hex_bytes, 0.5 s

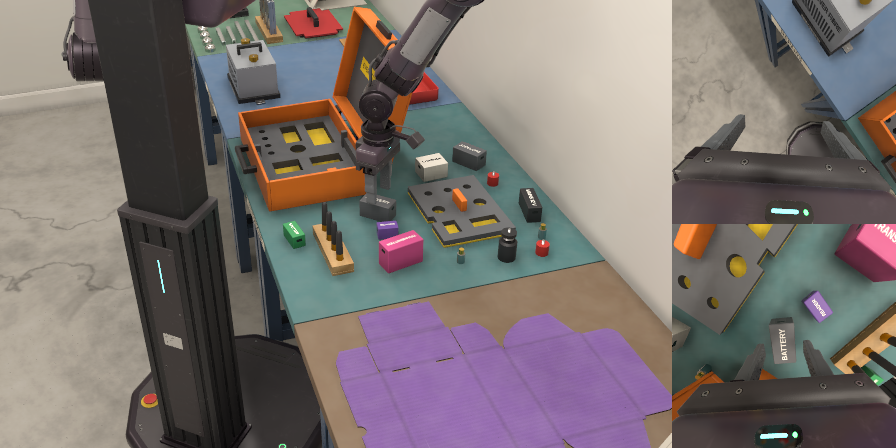R 60 952 1507, 0 100 0, -49 0 -87, 54. L -473 847 1944, 14 94 31, 91 0 -42, 110. Base. Camera 1817, -2 57 82, 100 3 0

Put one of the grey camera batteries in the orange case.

7EE7F289A7FC7FD7BD81B800800800800800800000800800800
